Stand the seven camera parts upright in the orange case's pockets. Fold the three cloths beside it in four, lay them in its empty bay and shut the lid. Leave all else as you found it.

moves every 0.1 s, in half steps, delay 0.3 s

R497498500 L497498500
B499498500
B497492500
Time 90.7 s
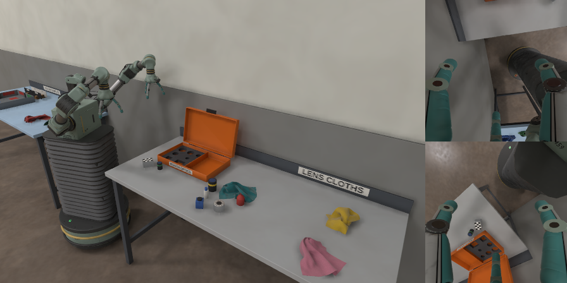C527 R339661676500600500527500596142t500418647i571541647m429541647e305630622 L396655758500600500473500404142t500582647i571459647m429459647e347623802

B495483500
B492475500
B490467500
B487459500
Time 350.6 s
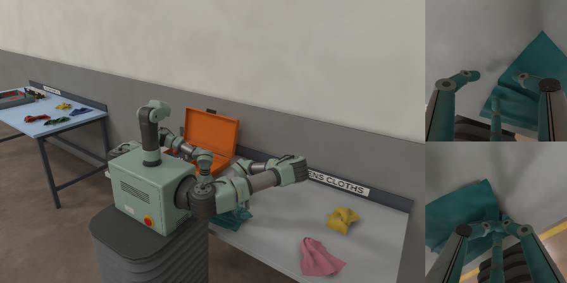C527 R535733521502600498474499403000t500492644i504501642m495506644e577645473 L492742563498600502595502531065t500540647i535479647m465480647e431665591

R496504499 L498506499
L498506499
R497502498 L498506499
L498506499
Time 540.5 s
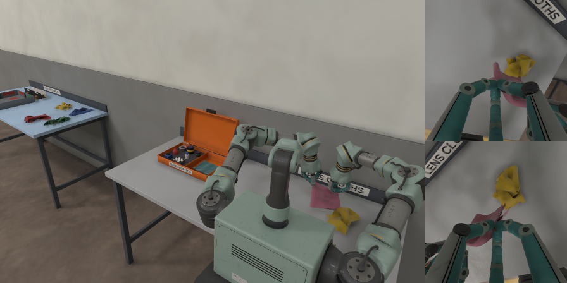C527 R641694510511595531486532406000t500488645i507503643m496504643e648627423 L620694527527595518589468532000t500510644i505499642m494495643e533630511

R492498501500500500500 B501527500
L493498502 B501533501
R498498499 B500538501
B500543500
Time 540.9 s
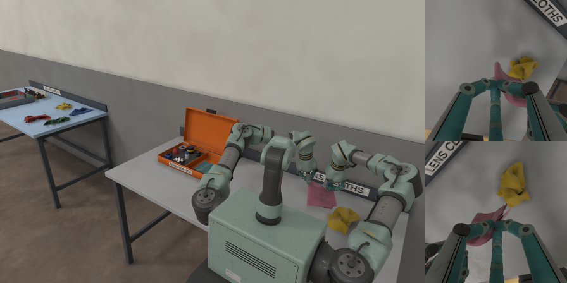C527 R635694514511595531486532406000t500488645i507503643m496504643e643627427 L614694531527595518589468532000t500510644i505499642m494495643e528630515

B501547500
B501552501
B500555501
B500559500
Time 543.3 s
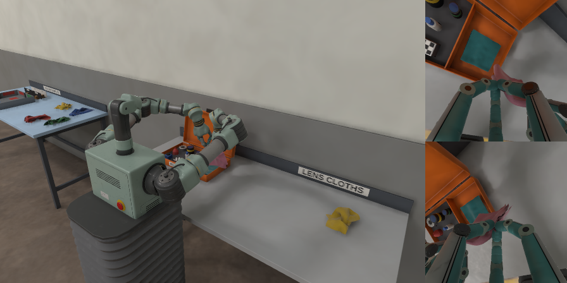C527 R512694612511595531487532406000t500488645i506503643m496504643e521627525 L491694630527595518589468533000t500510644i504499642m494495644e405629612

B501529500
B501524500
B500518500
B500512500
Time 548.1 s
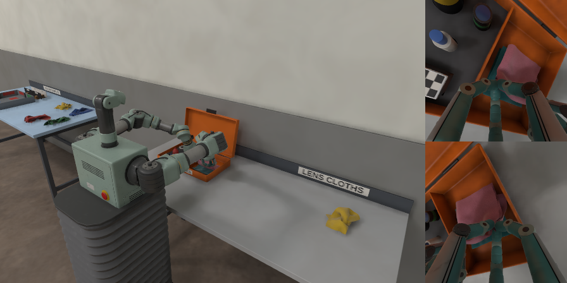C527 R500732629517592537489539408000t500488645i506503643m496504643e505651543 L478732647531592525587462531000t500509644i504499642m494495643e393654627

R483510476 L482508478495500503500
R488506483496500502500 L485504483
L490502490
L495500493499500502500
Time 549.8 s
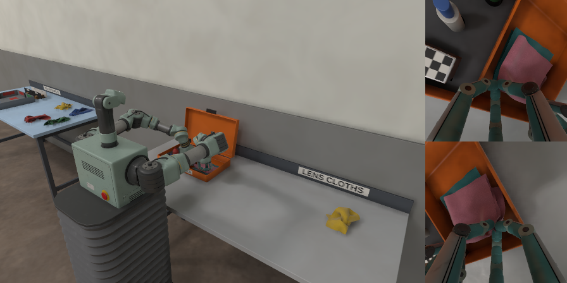C527 R494734623512595529484530406000t500488645i506503643m496504643e506651543 L472735641525595518590470532000t500509644i504499642m495495643e391654628

hold
hold
hold
R502490501501500498500 L502490501501500498500
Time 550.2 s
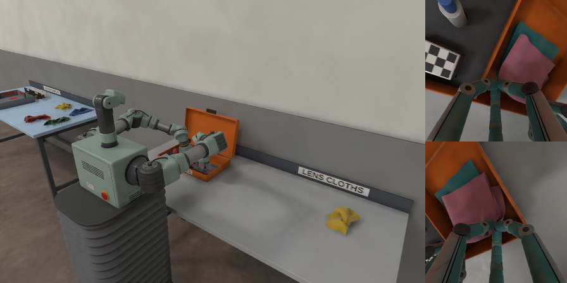C527 R492734621509597524481526405000t500488645i506503643m496504643e505651543 L470734640522597513592475531000t500509644i504499642m495495643e390653628

R505482509502498497500 L507480508504500498500
R514466521507498495500 L513466518507498495500
R521456532508496493500 L519454528508496493500
R526446538511496493500 L522448533509496492500
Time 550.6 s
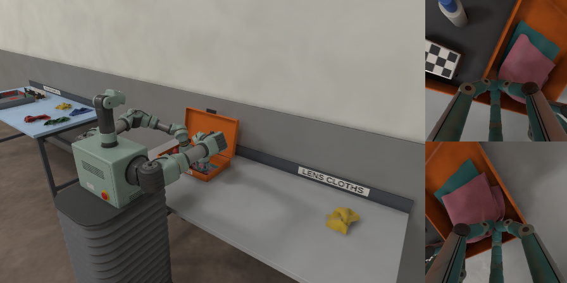C527 R492734622509597524481526405000t500488645i506503643m496504643e505651544 L470734641523597513592474531000t500509644i504499642m495495643e390653628

R526444541510496490500 L524444537510494490500
R529442544512496492500 L526442538512494492500
R531442545510496490500 L527444540512494492500
R531446545513496490500 L529446541512496492500
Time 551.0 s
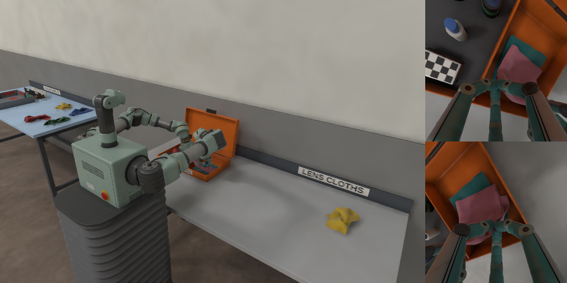C527 R495727627512595529484531406000t500488645i506503643m496504643e503648545 L474727646526595518590470531000t500509644i504499642m495495643e391650628

R531452545513496490500 L530450542513498490500
R532456543514498488500 L532454541514498488500
R532460543514498488500 L533460542516498487500
R532462543516500487500 L532462543516500487500
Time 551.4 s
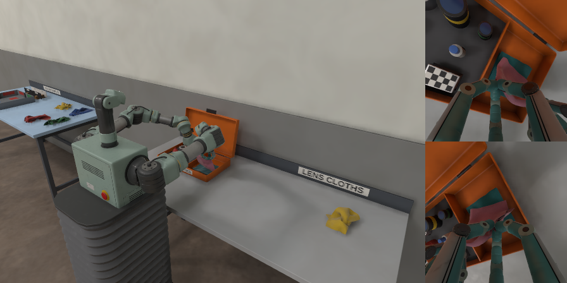C527 R500719635516592535487537408000t500488645i506503643m496504643e501645546 L478719653530592524588464531000t500509644i504500642m495495643e393647627

R533464542516500487500 L532464543516500487500
R535466543516500487500 L533466545514500488500
R533466542514500488500 L533468542514500488500
R528472535513500490500 L528472535513500490500
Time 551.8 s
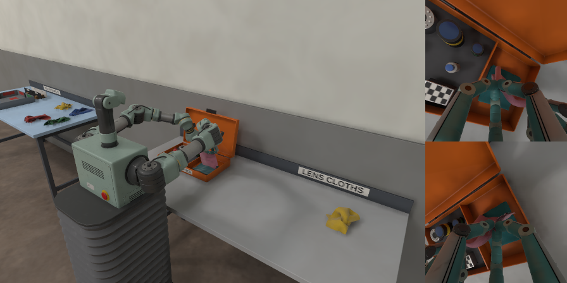C527 R506713643522588542491545411000t500488645i506503643m496504643e499645549 L484713660536588532585455529000t500509644i504500642m495495643e395646626

R522478527512500492500 L522478527512500492500
R512492517 L515492517
R507508508 L507508508505500497500
R504522501504500498500 L503522502
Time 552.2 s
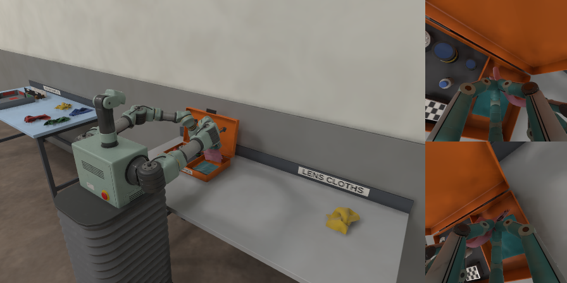C527 R510709649526584547493551414000t500488645i506503643m496504643e496646550 L488709666540584537583450526000t500509644i504500642m495495643e397646624

R500532497 L498532499502500497500
R494534488 L493536489501500498500
R488534480499500502500 L487536482499500502500
R481532472496500502500 L480530474498500503500
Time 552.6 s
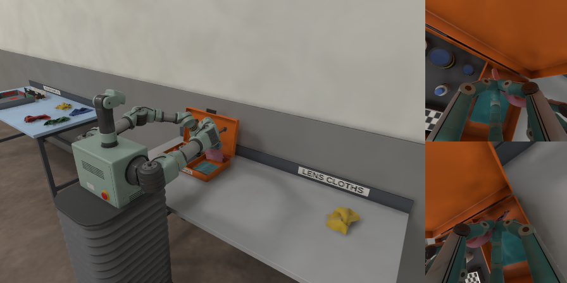C527 R512711651527582550494553416000t500488645i506503643m496504643e495649551 L490711668541582539582447524000t500510644i504500642m495495643e399649624

R477530468495500503500 L477528468495500503500
R475530467495500503500 L474528469495500503500
R475530467495500503500 L474530469495500503500
R477530468495500503500 L475530470495500503500
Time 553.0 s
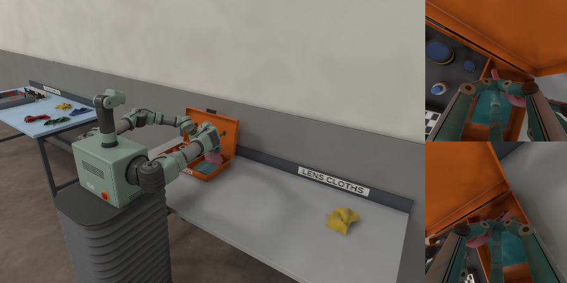C527 R510716649527583549494553415000t500488645i506503643m496504643e497650551 L488716666541583539582448524000t500510644i504500642m495495643e397651625

R477530468495500503500 L477530468495500503500
R478530470496500505500 L478528470496500505500
R478530470496500505500 L478528470496500505500
R478532470496500505500 L478526470496500505500e497504500
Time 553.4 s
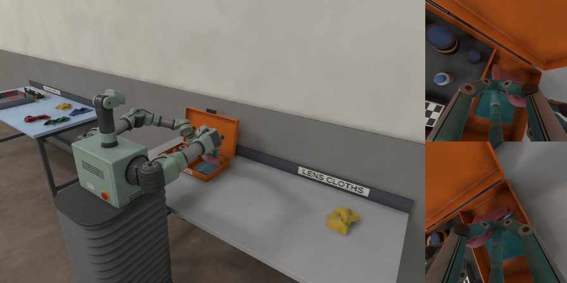C527 R507721644526585547493550414000t500488645i506503643m496504643e499650549 L485721662540584536583450526000t500510644i504500642m495495643e394652626

R478532470495500503500e501510498 L477526471495500503500
R478532470495500503500 L477524471495500503500
R477530471495500503500 L477524471495500503500
R478528473 L478524473495500503500
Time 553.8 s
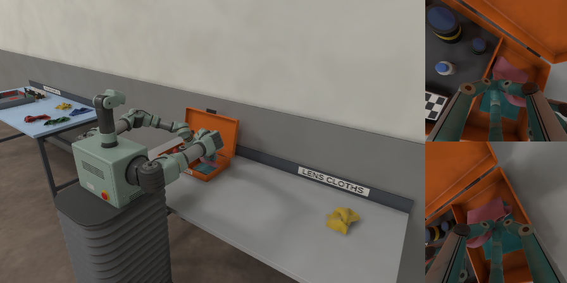C527 R503726640524586545492548413000t500488645i506503643m496504643e501652547 L481726657538586534584453527000t500510644i504500642m495495643e393653627

R480528471495500503500 L478522473496500505500
R480524474 L480516474
R482522475498500503500 L480514474498500503500
R482520475498500503500 L482512475496500502500
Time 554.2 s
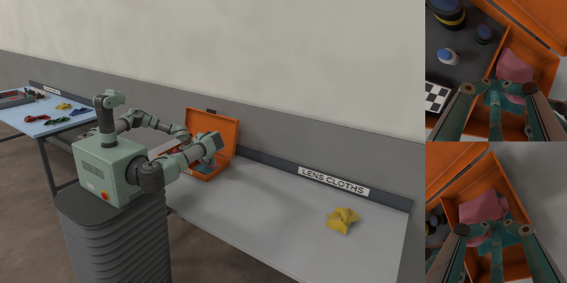C527 R500732636522588543491546411000t500488645i506503643m496504643e502652547 L478730653536588532585455528000t500510644i504500642m495495643e391653628

R483518473498500503500 L482512475496500502500
R481518472495500503500 L480510474495500503500
R481516472 L480510474
R482516475496500502500 L482508475498500503500
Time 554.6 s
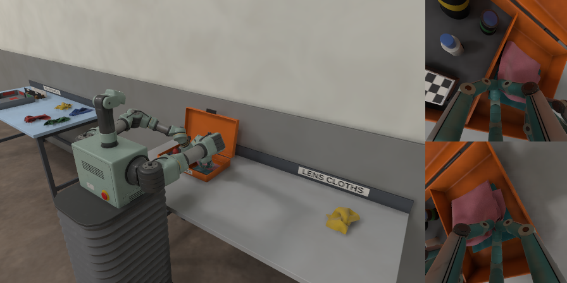C527 R497736632520589541490544411000t500488645i506503643m496504643e503654546 L475733649535589530585457529000t500510644i504500642m495495643e389654629

R483512479498500503500 L483506479498500503500
R487508484
hold
R497500495
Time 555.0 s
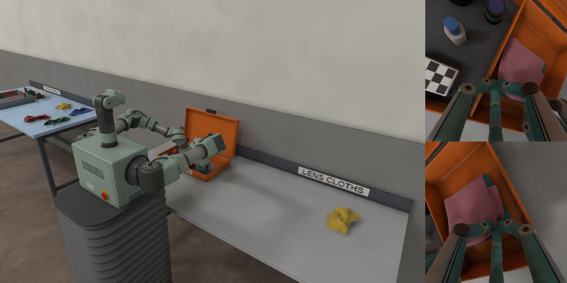C527 R494739628519590539490541410000t500488645i506503643m496504643e504654545 L472735646533590528586459530000t500510644i504500642m495495643e387654629

hold
hold
hold
hold
hold
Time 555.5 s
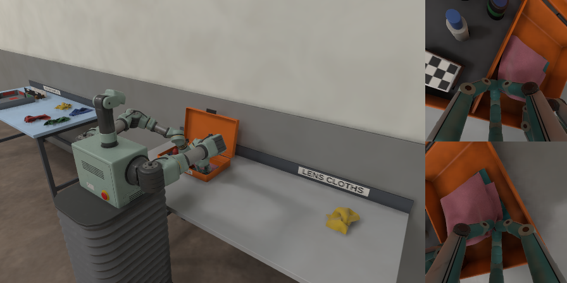C527 R493740627518590539489541409000t500488645i506503643m496504643e504655545 L471735645533590528586460530000t500510644i504500642m495495643e387654629

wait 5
R500494497i487493492 L498496496i488504493m513509491
R500492497t500508496i493496496m506495496 Lt500494497i494501497m507506495
R498490496t500500499i502502501m496501501 L498494496t500503501i504495502m497500500
R498488496t500494501i509506503m489505503 L498494496t500508503i511491505m490496503
R497488495t500491502i513508504m486507504 L497494495t500512502i513490504m486494503
R497486495t500491502i511507503m488506503 L497494495t500509502i511493503m490495503
R497486495t500495500i506504501m494503501 L495496496i510493503
R497486495t500499500i502501500 L494496498t500501500i510492503
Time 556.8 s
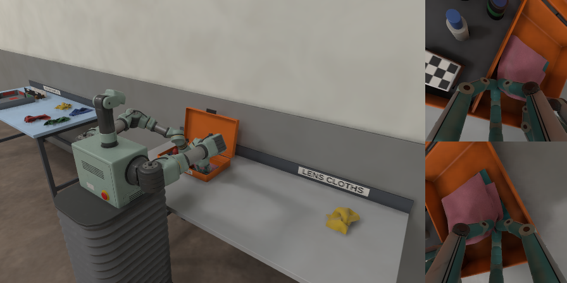C527 R493739627518590539489541409010t500485646i511506645m490506645e504654545 L471735645533590528586459530008t500515646i509496644m490494645e387653629

R497486495 L491494498i511492504
R497486495 Li511491504
R495484496 L490492500i512491504
R495482496i499500500 L490492500i513490504
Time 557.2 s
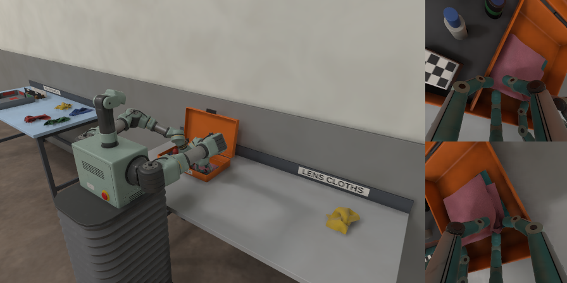C527 R493737627518590539489541409027t500479647i519511646m482511646e505652544 L472735644533590528586459530022t500521647i513494644m482490647e387653629

R495480496 L490490500i512490504
R495478496 L493488497i509491504
R497472495 L495478496i503496502
R498464493t500496500i504502500m496502500 L497466495t500505500i499501499m495497500
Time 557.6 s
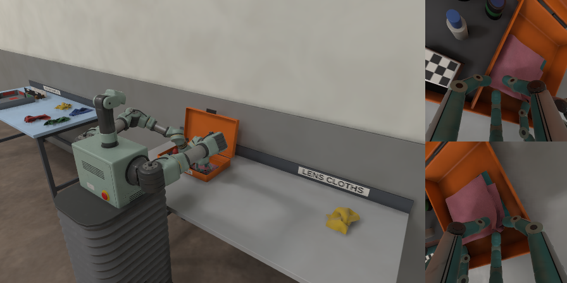C527 R493735626518590539489541409026t500479647i518511646m482511646e505651544 L471733644533590528586459530027t500521646i520490646m482490647e386652630

R499456489498500499500t500488500i511506500m490506500 L494458495t500512500i503500498m489494500
R501452486497500500500 L489454494499500502500i503500498
R503452480490500503500 L487454494495500506500
R509452476485500506500 L483452496491500511500
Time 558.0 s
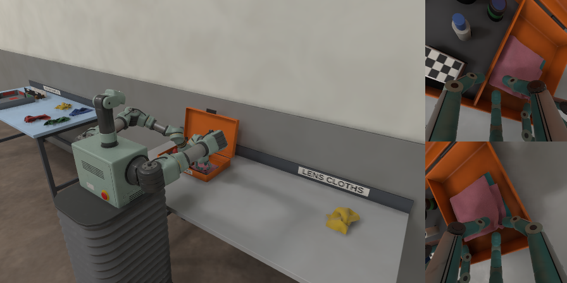C527 R492732626518590539489541409027t500478647i518511646m481511646e505649543 L470731644533590528586460530033t500522646i526484649m481489647e386650630

R512452472481500508500 L478452498489500517500
R517452470481500508500 L476450498488498518500
R516452467481500508500 L476454498486498517500
R515456468482500506500 L478458498488498516500
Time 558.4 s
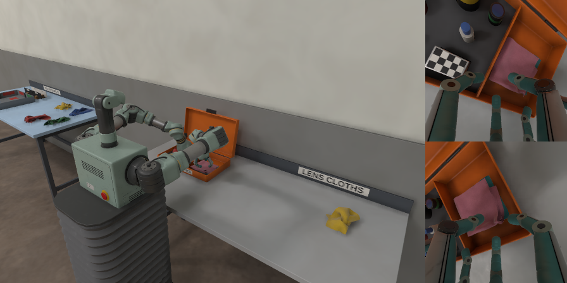C527 R493724623517592534489536407050t500467647i529516646m472516646e506642541 L468724643530592525588463531050t500533646i528484647m471484647e384644630

R510464475485500506500 L484468498490500512500
R507476482489500504500 L488474498493500509500
R504484488
hold
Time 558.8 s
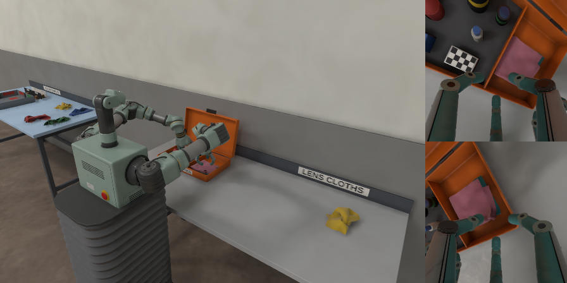C527 R496718619514596526488528405050t500467647i529517646m472516646e507638540 L465718643522596520590473534050t500533646i529484647m471484647e384640629

hold
hold
hold
B500499500
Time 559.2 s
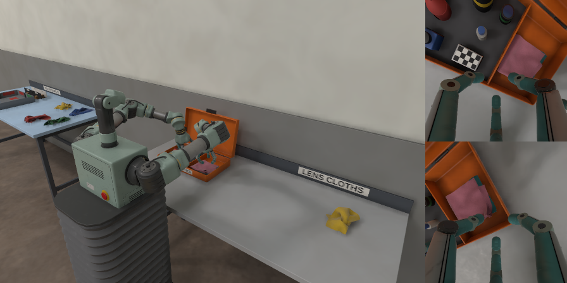C527 R497715617512597521487523403050t500467647i529517646m472516646e507636539 L463715643518597517591477535050t500533646i529484647m471484647e385638628

B500495500
B500488500
B500482500
B500476500
B500470499
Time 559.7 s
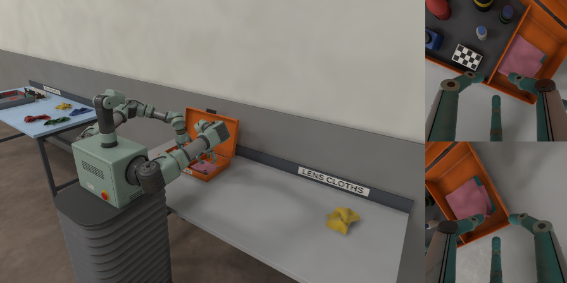C527 R497715616513597521487523403050t500467647i529517646m472516646e509636538 L464715643518597516591477535050t500533646i529484647m471484647e387638627

B500464499
B499458500
B499453500
B500449499
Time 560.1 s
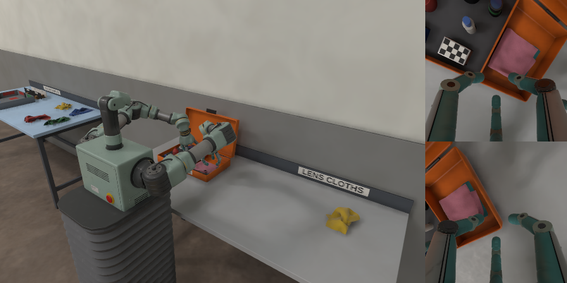C527 R507715609512597521487523403050t500467647i529517646m472516646e519636530 L473715636518597517591477535050t500533646i529484647m471484647e397638620

B500445499
B500441499
B500437499
B499434499
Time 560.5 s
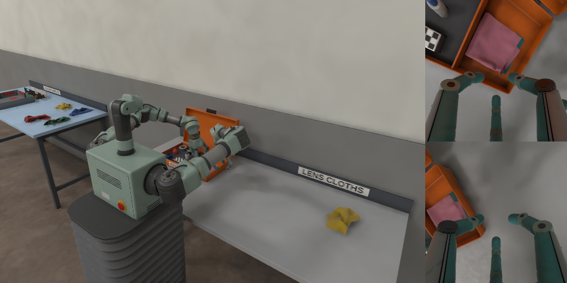C527 R523715596513597521487523403050t500467647i529517646m472516646e535636516 L489715623518597517591477535050t500533646i529484647m471484647e414638606

B499431499
B500429499
B500428499
B499427499
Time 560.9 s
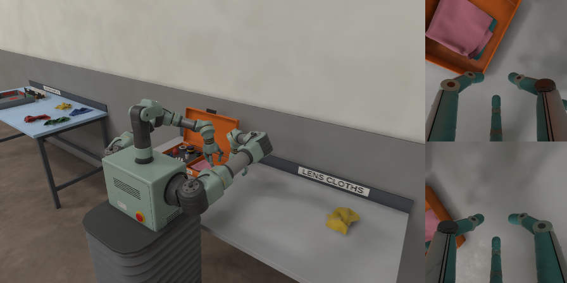C527 R542715582512597521487523403050t500467647i529517646m472516646e551636504 L508715609518597516591477535050t500533646i529484647m471484647e430638594

B499426499
B500426500
B500427500
B500428499
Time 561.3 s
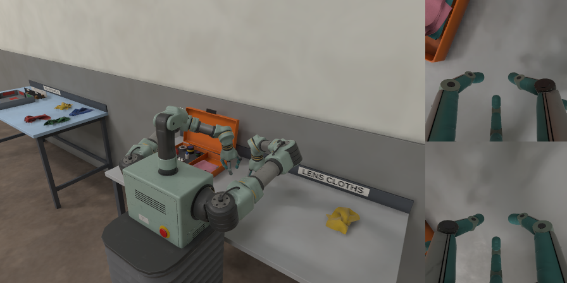C527 R566715563512597521486523404050t500467647i529517646m472516646e576636485 L533715589518597516591477534050t500533646i529484647m471484647e454638575

B499430499
B499432499
B499435499
B500438499
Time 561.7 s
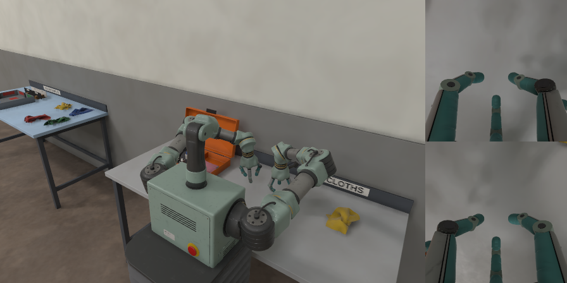C527 R594715541512597521486523404050t500467647i529517646m472516646e606636460 L561715567518597516591477534050t500533646i529484647m471484647e485638551

B500442499
B500446500
B500451500
B500455499
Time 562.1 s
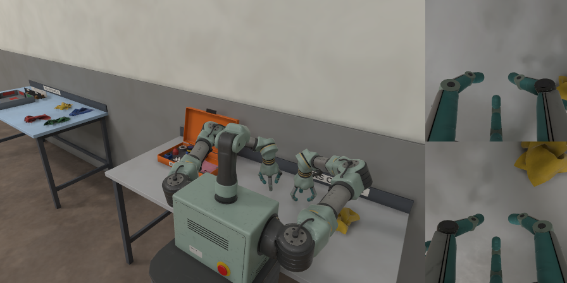C527 R616715523513597521486523404050t500467647i529517646m472516646e627636443 L583715550518597517591477534050t500533646i529484647m471484647e506638535

B500461499
B500466500
B499472500
L494498501 B499478500
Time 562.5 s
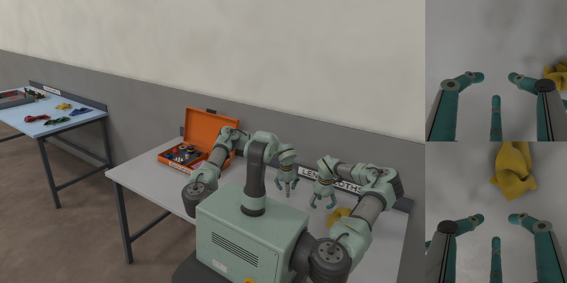C527 R632715510512597521486523404050t500467647i529517646m472517646e642636431 L599715537518597516591478534050t500533646i529484647m471484647e522638523

B500484500
B500490500
hold
hold
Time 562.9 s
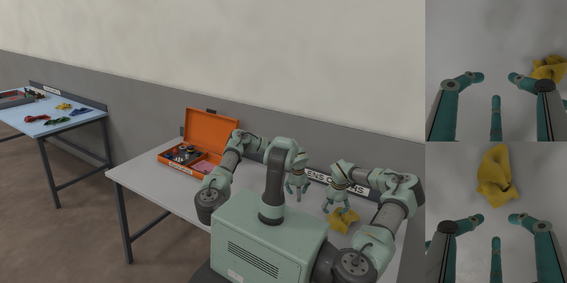C527 R641715503512597521486523404050t500467647i529517646m472516646e650636425 L608715530518597517591478534050t500533646i529484647m471484647e529638516

hold
hold
hold
hold
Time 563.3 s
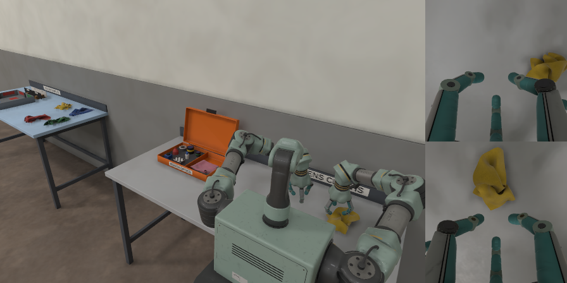C527 R642715502513597521486523404050t500467647i529517646m472516646e651636424 L609715529518597516591477534050t500533646i529484647m471484647e530638516

R500498497t500495500i504502500m495502500 L495496493500500497500
R498500499 L489496491498502493500
R499504502499502502500m496502500 L478494485494504485500
R499506504499504502500 L468492477490506477500
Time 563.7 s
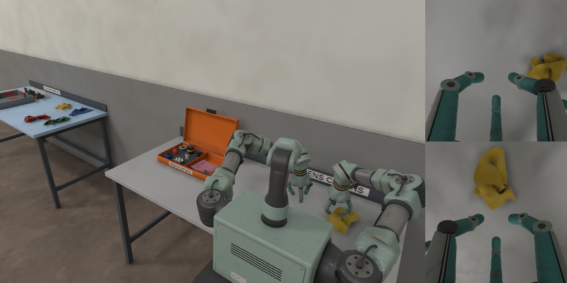C527 R642715502513597521486523404050t500467647i529517646m472517646e651636424 L609715529518597516591477534050t500533646i529484647m471484647e530638516

R499510507498506503500 L457490468487508469500
R500512510498508503500 L449490462484510462500
R502518514496510505500 L443488457482510458500
R502522517495512506500 L441486455482512455500
